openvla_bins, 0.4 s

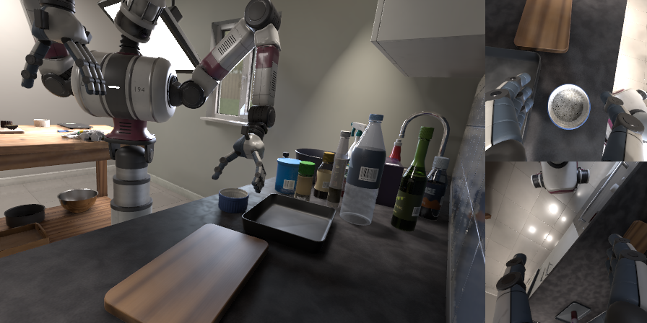R -394 -169 560, -10 97 22, 100 9 2, 126, tips 0 -75 145, 23 74 147, 0 74 147, -23 74 147. L -17 51 731, -34 84 -42, -91 -18 38, 112, tips 0 66 145, 23 -63 147, 0 -64 147, -23 -63 147. Camera 304, 10 -97 -22

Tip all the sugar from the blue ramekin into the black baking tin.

128 128 128 128 128 128 255 128 128 128 128 128 128 128 128 128 128 128 128 131 131 149 118 126 132 226 128 128 128 128 128 128 128 128 128 128 128 128
